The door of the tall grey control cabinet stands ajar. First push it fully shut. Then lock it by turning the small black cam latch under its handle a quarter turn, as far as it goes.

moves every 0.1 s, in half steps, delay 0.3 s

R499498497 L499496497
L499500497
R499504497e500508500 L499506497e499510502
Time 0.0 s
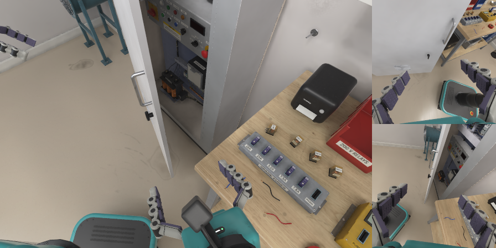C559 R502595278471555578593496537116e454490231 L383610380575566505536465414116e343510294

R499514497e500518500 L499514497e499520502
R499526497e500530500 L499524497e499530502
R498536499e500540500 L499534497e499542502
R499546497e500550500 L499544497e499552502
R499554497e502556501 L498556499e500560504
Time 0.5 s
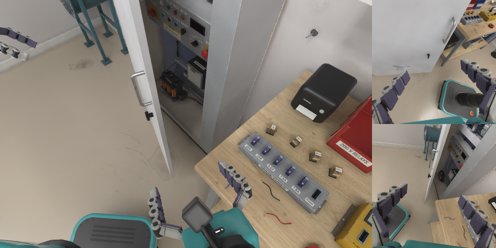C559 R502597278471555578593496537116e454491231 L383612380575566505536465414116e343511295

R499564497e513560500 L498564499e499564508
R499564497e513558500 L498564499e499564508
R498562499e513558500 L499562497e499562508
R497558497e504558500 L499558497e500560504
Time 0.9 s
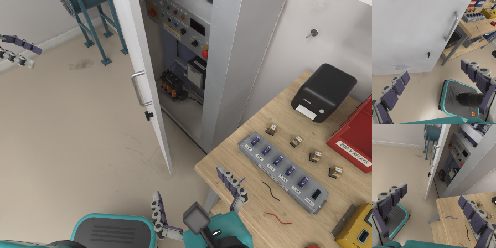C559 R502605278471555578593496537116e454498231 L383619380575566505536465414116e343518294

R497556497e502558501 L499556497e499560502
R497554497e500558500 L499554497e499560502
R499556497e500558500 L499556497e499560502
R499554497e500556500 L499554497e499558502
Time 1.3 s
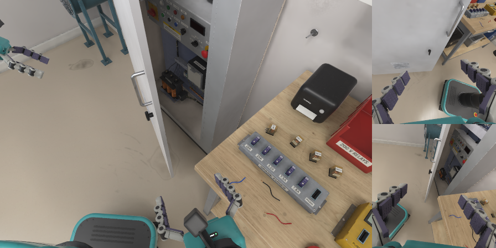C559 R502615278471555578593496537116e456507231 L383630380575566505536465414116e343527295

R499552497e500556500 L499552497e499556502
R499550497e497554501 L499550497e500556500
R498550499e496554500 L498548499e500556500
R498550499e497554501 L498548499e500556500
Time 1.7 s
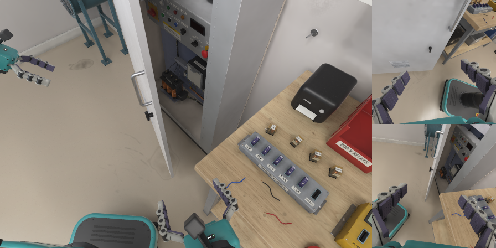C559 R502624278471555578593496537116e456516231 L383639380575566505536465414116e343537295

R498550499e497554501 L498550499e500556500
R499550497e497554501 L499550497e500556500
R499552497e500556500 L499554497e499558502
R499552497e498556499 L499552497e500558500
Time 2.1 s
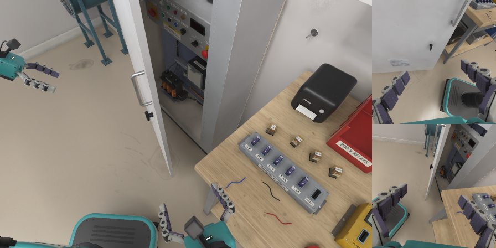C559 R502633278471555578593496537116e456525231 L383647380575566505536465414116e343545295

R499554497e502558501 L499554497e499560502
R499556497e500558500 L499554497e499560502
R499556497e502558501 L499556497e499560502
R499552497e500556500 L498552499e499558502
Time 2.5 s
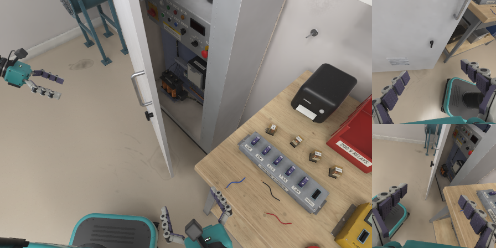C559 R502641278471555578593496537116e456533231 L383656380575566505536465414116e343554295

R499552497e497556501 L498552499e499558502
R498552499e500556500 L498554499e499558502
R498552499e500556500 L499552497e499558502
R498554499e502558501 L499554497e499558502
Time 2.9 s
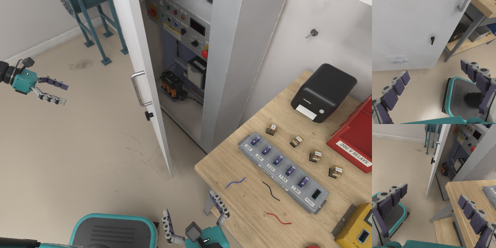C559 R502651278471555578593496537116e456543231 L383665380575566505536465414116e343563295

R499556497e502558501 L499554497e499560502
R499556497e502558501 L499556497e499560502
R499552497e500558500 L499554497e499558502
R499548497e493556502 L498548499e500556500
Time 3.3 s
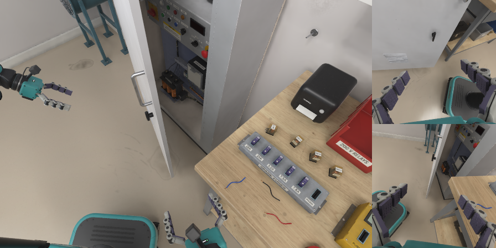C559 R502659278471555578593496537116e456551231 L383674380575566505536465414116e343572295

R499542497e485554501 L498542499e501554496
R499534497e487546501 L498532499e501544496
R498524499e491532501 L499524497e501532498
Re497518501
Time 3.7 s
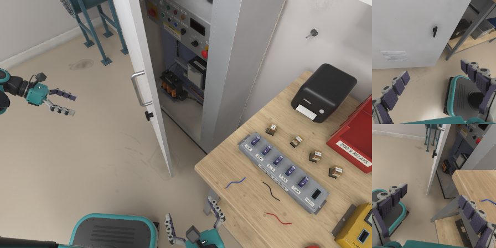C559 R502668278471555578593496537116e455561231 L383683380575566505536465414116e343581295

hold
hold
hold
R479502516497498490460
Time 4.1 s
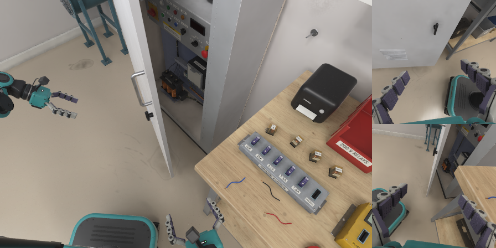C559 R502672278471555578593496537116e453567231 L383687380575566505536465414116e343586294

R456506537492496480460
R432514568488492470460
R420522589484490462500 L498498499
R414526604484490458460
R414528611484488458460
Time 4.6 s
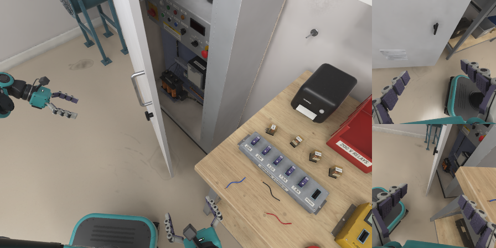C559 R500673280472557577592493538115e449566232 L383687380575566505536465414116e343587294

R413526613486486458460
R413522613488486459460
R410520614489484462460
R409516613491484462467
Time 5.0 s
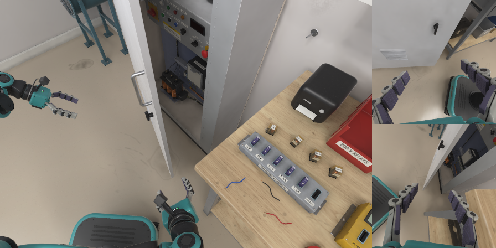C559 R487677296481569569587479545074e430566229 L383687380575566505536465414116e343587294

R406510614492482463500
R407506617494482464500
R408504619496482464500
R411504623497482463500
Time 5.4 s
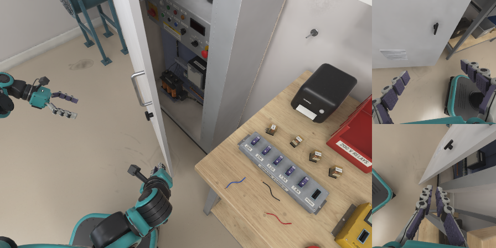C559 R474681314491578562577466555000e426567219 L383687380575566505536465414116e344587294

R416504627498484461500
R421504631496486458500
R431506634496488458500
R440508638497492456500
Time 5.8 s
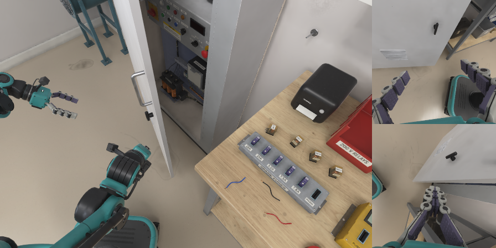C559 R460683332502582558563454563000e436566223 L383687380575566505536465414116e344587294

R452510640495494456500
R462512642496496454500
R476514638493498455500
R486514634492500459500
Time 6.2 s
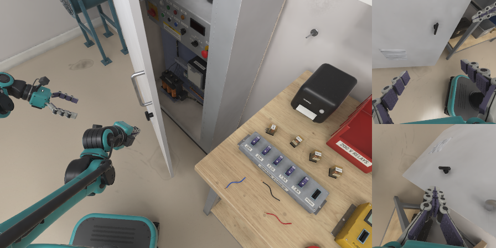C559 R449685353517581556546443568000e438566244 L383687380575566505536465414116e344587294

R499514623490500464500
R508514610488500470500
R519512592487498478500
R527510576487496484500
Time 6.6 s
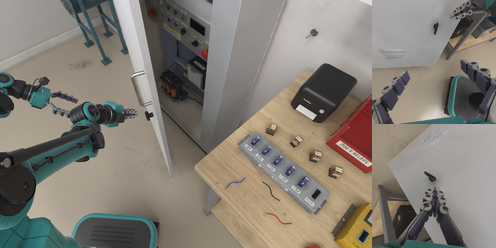C559 R444687376536577553530437571000e433573267 L383687380575566505536465414116e344587294

R537504555491496490500
R542500537494496493500
R545498523496494494500
R544496519496490494500
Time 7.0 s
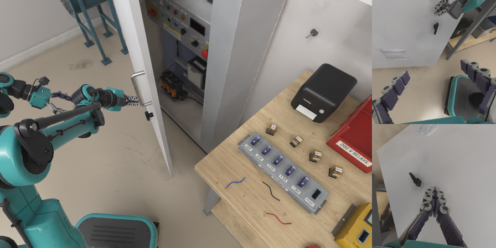C559 R446690392547574548521438576000e430581282 L383687380575566505536465414116e343586294

R549498518494484493500
R558498522493480491500
R566498525491478490500
R574496530490474488500
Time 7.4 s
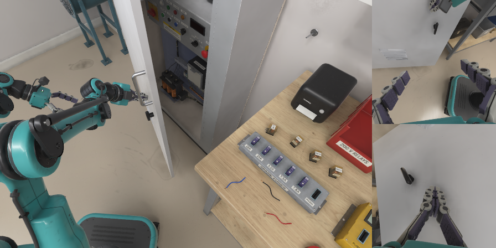C559 R452690397548574546516440579000e432584285 L382687380575566505536465414116e343586294

R583496535486470486500
R593496543485468484500
R599496550484464481500
R601496555484462479500
